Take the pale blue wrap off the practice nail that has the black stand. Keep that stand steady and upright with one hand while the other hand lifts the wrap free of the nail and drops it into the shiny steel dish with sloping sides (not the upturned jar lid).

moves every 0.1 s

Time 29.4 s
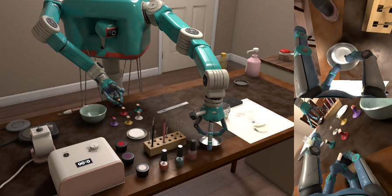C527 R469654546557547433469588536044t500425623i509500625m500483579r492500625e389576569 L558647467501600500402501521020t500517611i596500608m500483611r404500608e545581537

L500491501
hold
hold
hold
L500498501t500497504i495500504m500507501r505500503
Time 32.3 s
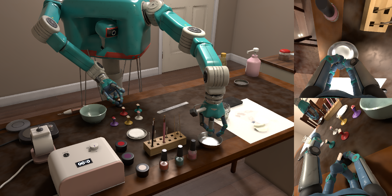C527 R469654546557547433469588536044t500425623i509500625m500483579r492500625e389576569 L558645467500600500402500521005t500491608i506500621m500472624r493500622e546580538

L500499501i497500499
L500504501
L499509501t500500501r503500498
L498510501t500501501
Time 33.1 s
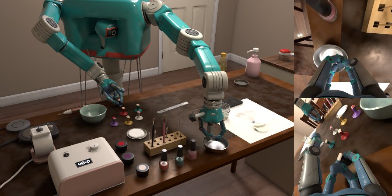C527 R469654546557547433469588536044t500425623i509500625m500483579r492500625e389576569 L557649467500600500402500521006t500492611i505500621m500472624r495500621e544582537

hold
hold
L504498495494500498500t500500499
L508498490489500496500
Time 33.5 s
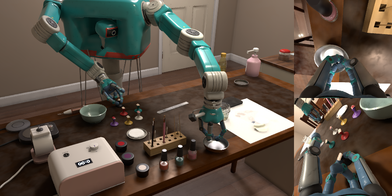C527 R469654545557547433469588536044t500425623i509500625m500483579r492500625e389576569 L557649466502600497402502521005t500491609i505500621m500472624r495500621e546583538

L510498491488500495500
L508498492489500496500
L504498495
L501498498498500500500t500500501
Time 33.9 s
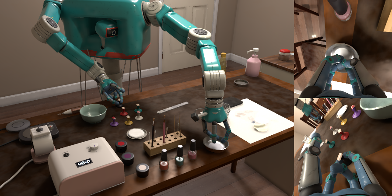C527 R469654546557547433469588536044t500425623i509500625m500483579r492500625e389576569 L561649462507598483403511520005t500490608i505500621m500472624r495500621e554583542

hold
hold
Lt500501501
Lt500501501
Lt500512510
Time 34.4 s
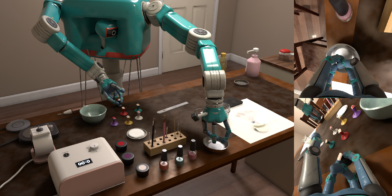C527 R469654546557547433469588536044t500425623i509500625m500483579r492500625e389576569 L561649462507598482403511520006t500491610i505500621m500472624r495500621e553583542

Lt500513505
hold
Lt500511504
Lt500511503
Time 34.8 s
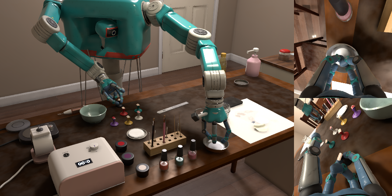C527 R469654546557547433469588536044t500425623i509500625m500483579r492500625e389576569 L561649462507598482403511520014t500499611i506500622m500472624r494500622e553583542

Lt500511503
Lt500512503
Lt500513504
Lt500511505
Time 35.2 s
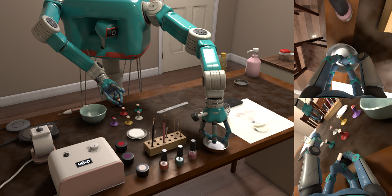C527 R469654546557547433469588536044t500425623i509500625m500483579r492500625e389576569 L561649462507598482403511520025t500510613i505500622m500472624r494500622e553583542

Lt500513510
Lt500510509
Lt500508507
hold
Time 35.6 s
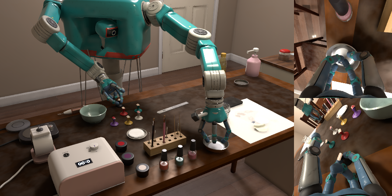C527 R469654546557547433469588536044t500425623i509500625m500483579r492500625e389576569 L561649462507598482403511520037t500523623i505500622m500472624r495500621e553583542

Lt500498501i507500500m500508500r493500500
hold
Li507500500r493500500
Li509500502r490500502
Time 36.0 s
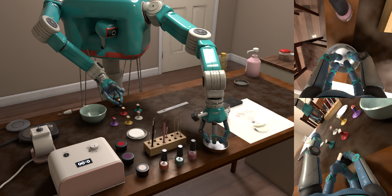C527 R469654546557547433469588536044t500425623i509500625m500483579r492500625e389576569 L561649462507598482403511520028t500520623i511500621m500479624r488500621e553583542

Li509500502r491500502
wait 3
Li501500500
hold
hold
Lm500508500
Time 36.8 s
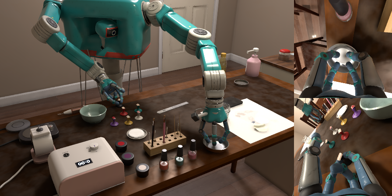C527 R469654546557547433469588536044t500425623i509500625m500483579r492500625e389576569 L561649462507598482403511520027t500520623i520500623m500480624r480500623e553583542

Lm500515494
Lm500515493
Lm500515492
Lm500513493
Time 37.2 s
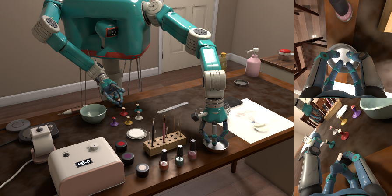C527 R469654546557547433469588536044t500425623i509500625m500483579r492500625e389576569 L561649462507598482403511520012t500520623i520500623m500494618r480500623e553583542

Lm500511494
Lm500509495
hold
Lm500503498
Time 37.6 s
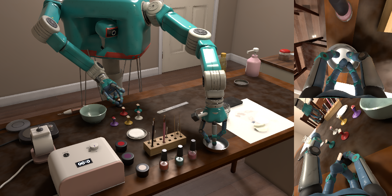C527 R469654546557547433469588536044t500425623i509500625m500483579r492500625e389576569 L561649462507598482403511520002t500520623i520500623m500505612r480500623e553583542

hold
hold
Lm500486509r496500500
Lm500487508
Lm500488507r497500500
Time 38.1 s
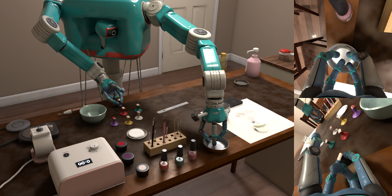C527 R469654546557547433469588536044t500425623i509500625m500483579r492500625e389576569 L561649462507598482403511520008t500520623i520500623m500499617r478500623e553583542

Lm500489505
Lm500489504
Lm500489504
Lm500490503
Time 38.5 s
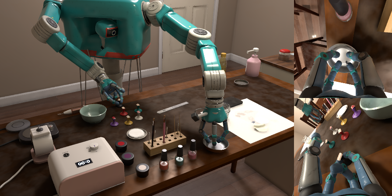C527 R469654546557547433469588536044t500425623i509500625m500483579r492500625e389576569 L561649462507598482403511520021t500520623i520500623m500485622r477500623e553583542

hold
hold
Lm500498500
hold
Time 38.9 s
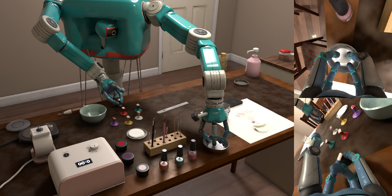C527 R469654546557547433469588536044t500425623i509500625m500483579r492500625e389576569 L561649462507598482403511520026t500520623i520500623m500480623r477500623e553583542

hold
hold
hold
hold
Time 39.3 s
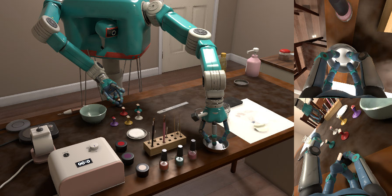C527 R469654546557547433469588536044t500425623i509500625m500483579r492500625e389576569 L561649462507598482403511520026t500520623i520500623m500480623r477500623e553583542

hold
hold
Ri507500500r493500500
hold
Ri507500500r493500500
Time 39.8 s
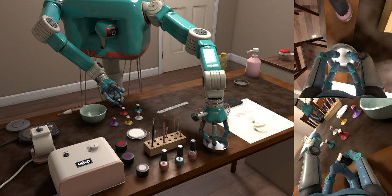C527 R469654546557547433469588536044t500425623i512500625m500483579r489500624e389576569 L561649462507598482403511520026t500520623i520500623m500480623r477500623e553583542

Ri507500500r493500500
Ri507500500r493500500
Ri506500499r493500499
Ri504500499r495500499
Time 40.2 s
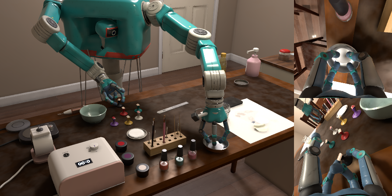C527 R469654546557547433469588536044t500425623i520500624m500483579r480500624e389576569 L561649462507598482403511520026t500520623i520500623m500480623r477500623e553583542

hold
hold
hold
R494493509 L500487503
R487486517 L498476508
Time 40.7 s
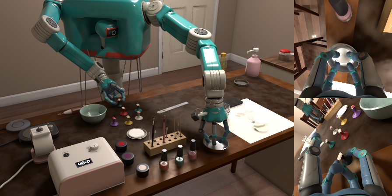C527 R468653547557547433469588536044t500425623i522500624m500483579r478500623e388575569 L561648462507598482403511520026t500520623i520500623m500480623r477500623e555582543

R481477524 L492469517501500500500
R478471527 L485470527503500501500
R478466527 L479478536504500502500
R479463525 L475488543505500503500
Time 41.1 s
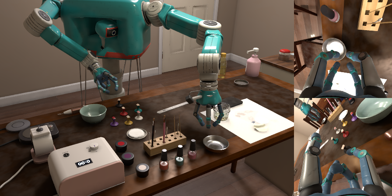C527 R460644556557547433469588536044t500425623i522500624m500483579r478500623e382567567 L556637470507599485403510520026t500520623i520500623m500480623r477500623e567575551

R482466522 L472494546506500503500
R485471518 L472496546507500503500
R489478513e494484501 L471497545507500503500
R492484510e497488501 L471497544506500503500
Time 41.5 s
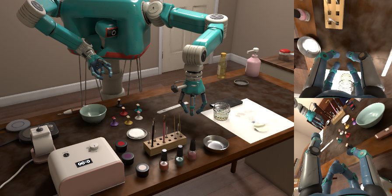C527 R452630565557547433469588536044t500425623i522500624m500483579r478500623e377558568 L543635492503600494402504521026t500520623i520500623m500480623r477500623e575571559

R496491506e497494500 L468497542505500502500
Re498500500 L464498539504500502500
L460498534503500501500
L457498530
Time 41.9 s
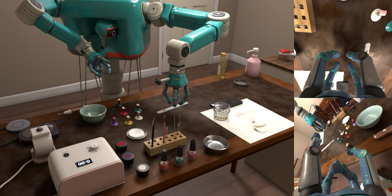C527 R451628567557548433468588536044t500425623i522500624m500483579r478500623e376556568 L530635506501600499402501521026t500520623i520500623m500480623r477500623e577570561

L455499528
L455498527
L455498527
L455499527
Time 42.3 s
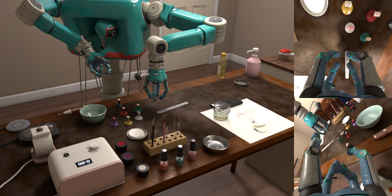C527 R451628567557547433469588536044t500425623i522500624m500483579r478500623e376556568 L508634520501600499402501521026t500520623i520500623m500480623r477500623e571575555

L454499528
L455498528
L455498528
L455499527
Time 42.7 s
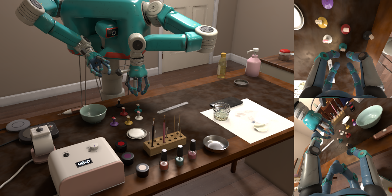C527 R451628567557547433469588536044t500425623i522500624m500483579r478500623e376556568 L489634531501600499402501521026t500520623i520500623m500480623r477500623e559583546

L456500527
L459502525
L468510520
L479517513
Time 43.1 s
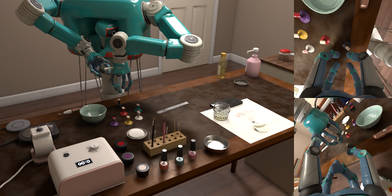C527 R451628567557547433469588536044t500425623i522500624m500483579r478500623e376556568 L472637541501600499402501521026t500520623i520500623m500480623r477500623e543591539

L490519507
L497516502
L500509501
hold
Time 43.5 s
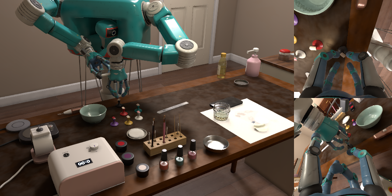C527 R451628567557547433469588536044t500425623i522500624m500483579r478500623e376556568 L469644543501600499402501521026t500520623i520500623m500480623r477500623e541595540

hold
hold
L501507501501500501500
L501515501
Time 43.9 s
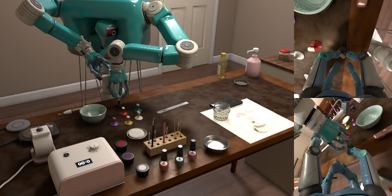C527 R451628567557547433469588536044t500425623i522500624m500483579r478500623e376556568 L469646543500600500402500521026t500520623i520500623m500480623r477500623e541596541

L501516501
L500512501
L500510501
L500508501
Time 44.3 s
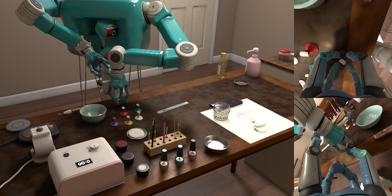C527 R451628567557547433469588536044t500425623i522500624m500483579r478500623e376556568 L469652543500600500402500521026t500520623i520500623m500480623r477500623e542599542

L500505501
hold
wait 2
Lt500488500i493500500m500507500r507500501
hold
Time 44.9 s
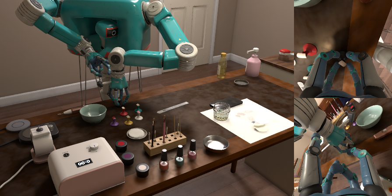C527 R451628567557547433469588536044t500425623i522500624m500483579r478500623e376556568 L469653543500600500402500521026t500520623i520500623m500480623r477500623e542599542

Lt500488499i493500500m500507500r507500501
Li493500500m500507500r507500500
Lt500498500i493500500m500507500r507500500
Lt500498500m500507500r508500499
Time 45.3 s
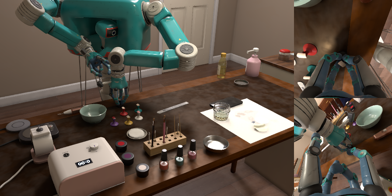C527 R451628567557547433469588536044t500425623i522500624m500483579r478500623e376556568 L469653543500600500402500521007t500508623i512500624m500487624r485500625e542599542

Li492500498m500507499r508500499
Lt500496499i490500497m500508499
Lt500495497i489500496m500509497r504500499
Lt500494496i487500494m500509497r506500497
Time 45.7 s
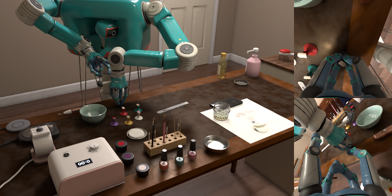C527 R451628567557547433469588536044t500425623i522500624m500483579r478500623e376556568 L469653543500600500402500521006t500508624i510500625m500489626r491500625e542599542

Lt500493495i485500492r508500495
hold
L501498501
L508493501t500499500i497500497r503500499
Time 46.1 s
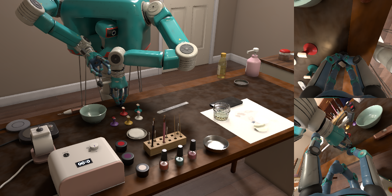C527 R451628567557547433469588536044t500425623i522500624m500483579r478500623e376556568 L470652543500600500402500521005t500507623i509500625m500488627r491500624e542599542

L517489502500499500500i496500497r505500498
L530491503r507500497
L540495504500499500500t500497499i492500495r510500496
L546498504t500495498i489500494r511500495
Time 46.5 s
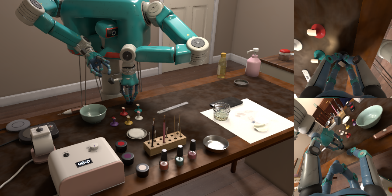C527 R451628567557547433469588536044t500425623i522500624m500483579r478500623e376556568 L484650544500600500402500519006t500508624i510500624m500489627r492500624e554594546

L547499503t500494498i486500492r512500495
L548499498500499500500
L548499494
L546498488
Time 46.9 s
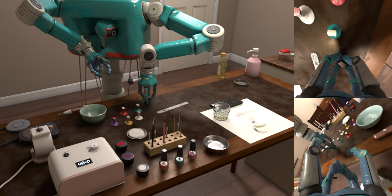C527 R451628567557547433469588536044t500425623i522500624m500483579r478500623e376556568 L504650543500600500402500519005t500507624i510500624m500488627r492500625e572583558

L544499484
L544499482
L544499481500499500500
L544499480
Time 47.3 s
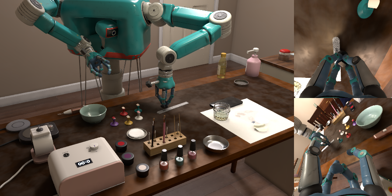C527 R451628567557547433469588536044t500425623i522500624m500483579r478500623e376556568 L523650535500600501402500518005t500507624i510500624m500488627r492500625e581571567

L543499480
L544499480
L542499481
L538499483499499499500
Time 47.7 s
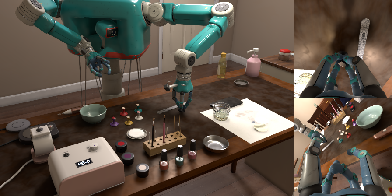C527 R451628567557547433469588536044t500425623i522500624m500483579r478500623e376556568 L541650526500600501402500518005t500507624i510500624m500488627r492500625e584563573

L535499485
L529500487
L524501490
L517503493
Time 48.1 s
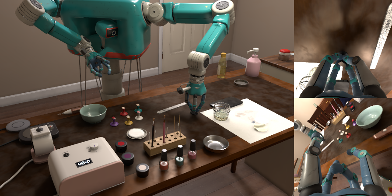C527 R451628567557547433469588536044t500425623i522500624m500483579r478500623e376556568 L552650521500600500401500517005t500507624i510500624m500488627r492500625e585560575

L510505496
L504506499
L501505500
hold
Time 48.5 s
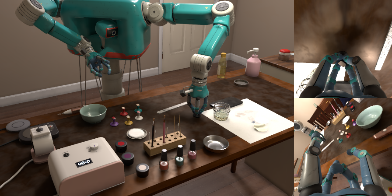C527 R451628567557547433469588536044t500425623i522500624m500483579r478500623e376556568 L555653520500600500401500517005t500507624i510500624m500489627r492500625e585562575

Lt500500498i494500498r501500498
Lt500499497i491500497r499500499
Lt500499495i490500497r498500499
Lt500508498i501500499m500493501r493500500
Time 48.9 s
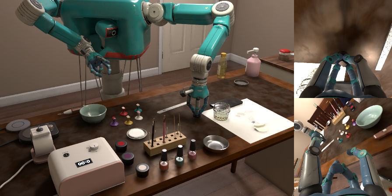C527 R451628567557547433469588536044t500425623i522500624m500483579r478500623e376556568 L555653520501600500401501517006t500509622i509500625m500489626r489500624e585562575

Lt500509498i507500500m500493500r493500500
Lt500510498i507500500m500493500r493500500
Lt500510501i507500500m500493500r492500500
Lt500505502i507500500m500495499r495500500
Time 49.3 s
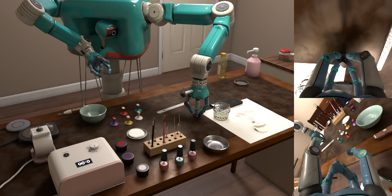C527 R451628567557547433469588536044t500425623i522500624m500483579r478500623e376556568 L555653520501600500401501517023t500519620i515500624m500483626r483500624e585562574

Lt500501503i505500499m500496499r497500499
Lm500498498
Lm500500498r500500499
hold
hold
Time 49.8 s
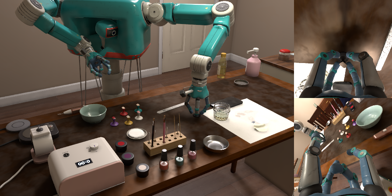C527 R451628567557547433469588536044t500425623i522500624m500483579r478500623e376556568 L555653520500600500401500517027t500520623i519500623m500480624r480500623e585562574

L500488501
L500475500
L500463501
L498456503
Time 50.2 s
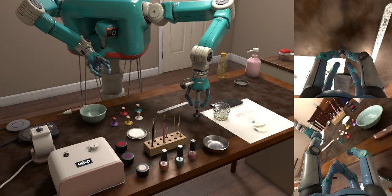C527 R451628567557547433469588536044t500425623i522500624m500483579r478500623e376556568 L555642520501600500401501517026t500520623i520500623m500480624r480500623e585556576

L493454508
L487456512
L486462514
L487469513
